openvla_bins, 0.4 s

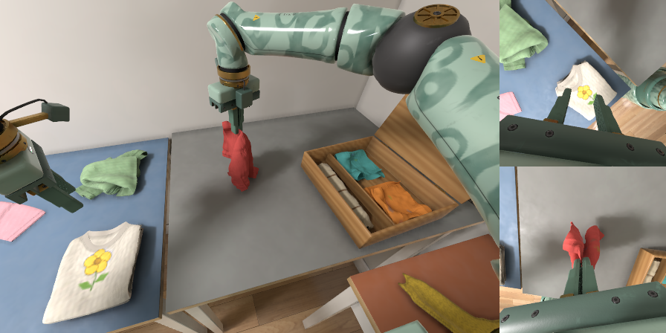R -34 -101 517, 0 70 72, 78 -45 44, 2. L -332 56 363, 6 62 78, 70 53 -48, 40. Base. Head -14 46. Camera 503, 0 -70 -72

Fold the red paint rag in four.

125 127 130 131 126 131 0 128 128 128 128 128 128 92 128 128 128 128 128
